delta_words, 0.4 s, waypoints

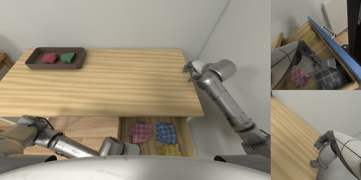R 318 531 465, -2 99 16, -14 -17 98, 51, tips 13 17 134, 25 84 135, 7 84 135, -11 84 132. L -20 767 56, -9 100 0, -100 -9 -1, 0, tips 16 -39 135, 26 -53 136, 6 -54 137, -11 -51 131. Base. Head 0 56. Camera 1522, 0 83 56, 100 0 0

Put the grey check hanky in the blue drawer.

R right 0 close 1i500500500r500500500 L right 56 down 33 away 2 tipleft 5t503481493i496510496m500507496r500500500 B500500500
